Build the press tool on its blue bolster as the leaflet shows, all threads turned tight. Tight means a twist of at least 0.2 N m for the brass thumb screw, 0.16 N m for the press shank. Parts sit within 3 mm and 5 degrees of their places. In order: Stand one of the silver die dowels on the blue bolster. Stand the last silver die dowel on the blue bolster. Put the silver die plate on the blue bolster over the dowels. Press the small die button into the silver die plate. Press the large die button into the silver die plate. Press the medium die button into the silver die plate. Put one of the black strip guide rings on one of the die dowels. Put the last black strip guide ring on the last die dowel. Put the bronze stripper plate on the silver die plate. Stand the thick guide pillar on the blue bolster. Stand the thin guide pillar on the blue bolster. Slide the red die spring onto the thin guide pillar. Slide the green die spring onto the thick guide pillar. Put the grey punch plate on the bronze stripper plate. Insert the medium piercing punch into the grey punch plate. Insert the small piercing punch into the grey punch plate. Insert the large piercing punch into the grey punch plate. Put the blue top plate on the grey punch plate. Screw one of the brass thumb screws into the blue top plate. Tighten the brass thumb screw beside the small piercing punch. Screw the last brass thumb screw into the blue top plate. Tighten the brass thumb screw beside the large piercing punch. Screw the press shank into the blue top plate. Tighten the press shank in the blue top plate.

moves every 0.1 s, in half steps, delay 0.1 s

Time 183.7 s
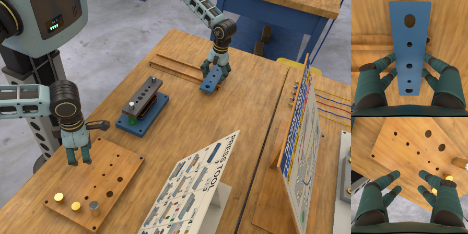C549 R446677361500600501526501403036t519474631i519526631m481526631r481474631e371608346 L557696482500600500590500457049t519532630i519467631m481467631r481533631e501618528

R426528379497428501500 L453436469
R434526390497434501500e468514509 L429432453e500460515
R447520413497448501500 L407434436e499460510
R461516436498462499500 L396434430e499458504
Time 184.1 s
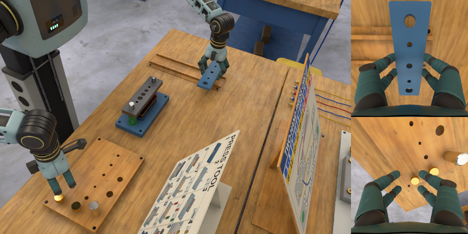C549 R435682342500600501561501421036t519474631i519526631m481526631r481474631e360612349 L552689478500600500590500457049t519532630i519467631m481467631r481533631e500613532

R476512463 L389438426
R486510483 L386440423
R494506494 L384440422
R496504499 L384440422
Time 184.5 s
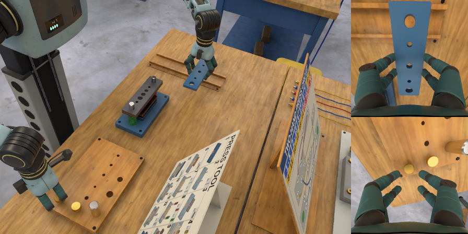C549 R431684334500600501573500432036t519474631i519526631m481526631r481474631e357613350 L536680466501600500590499457049t519532630i519467631m481467631r481533631e500607532

L386440423
L386440423
L384444422
L382450422
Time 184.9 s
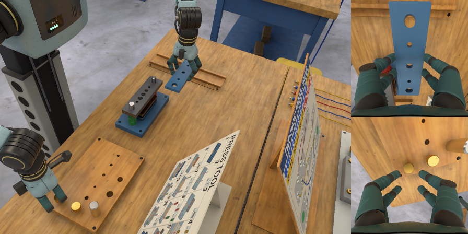C549 R431685333500600500573500432036t519474631i519526631m481526631r481474631e357613350 L519672454501600500590499457049t519532630i519467631m481467631r481533631e500603527

L381464419e496478424
L381480419e494484419
L385492425e491490415
L393498432e487494419
